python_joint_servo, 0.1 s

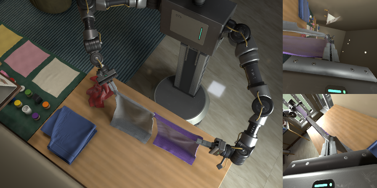R joints 99 49 -114 102 -15 15 -82, 610 -165 1165, 32 78 -54, 85 -49 -21, 3. L joints 64 50 -103 52 66 68 -151, 612 345 1158, 23 -97 9, -4 8 100, 3. Torso joints 874. Base. Camera 1091 356 2482, -37 -27 -89, -54 84 -3
right.servo_j([1.736, 0.860, -1.998, 1.777, -0.259, 0.257, -1.437])
right.gripper.move(0.003)
left.servo_j([1.119, 0.872, -1.802, 0.904, 1.155, 1.180, -2.637])
left.gripper.move(0.003)
torso.move(0.874)
base.move(0.000, 0.000, 0.000)

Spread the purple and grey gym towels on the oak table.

right.servo_j([1.705, 0.888, -2.011, 1.838, -0.257, 0.221, -1.456])
right.gripper.move(0.000)
left.servo_j([1.145, 0.919, -1.939, 0.994, 1.167, 1.127, -2.634])
left.gripper.move(0.001)
